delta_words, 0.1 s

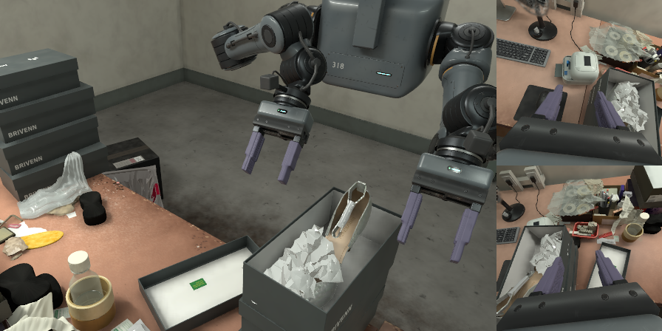R 40 385 625, -33 71 -63, -88 0 47, 60. L 264 388 440, -37 72 -59, -85 0 53, 60. Base. Camera 729, 1 51 86, 100 -2 0

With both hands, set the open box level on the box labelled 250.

R left 13 up 10 away 36 ccw 6 open 4 L right 39 up 10 near 8 tipnear 1 ccw 4 tipleft 1 open 4 B500500500
